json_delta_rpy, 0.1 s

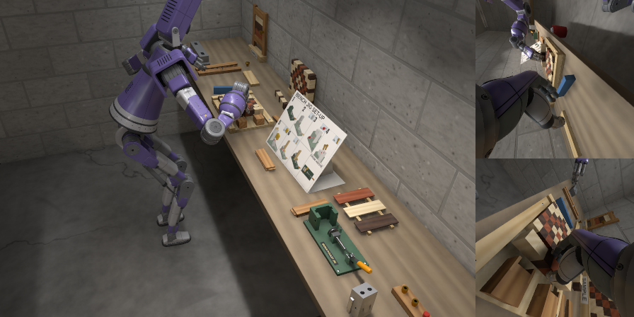R 447 -136 894, 43 -1 -90, 2 100 0, 21, tips 15 26 124, 24 62 126, 6 63 125, -10 43 55. L 349 369 944, 79 0 -62, 0 100 0, 44, tips 15 -17 124, 24 -76 125, 6 -76 126, -10 -40 66. Base. Camera -227 -1903 1966, 27 76 -59, 94 -33 0

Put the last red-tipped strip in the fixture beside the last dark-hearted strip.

{"right": {"position": {"x": 0.7, "y": 0.3, "z": -4.0}, "grip": 0.07}}
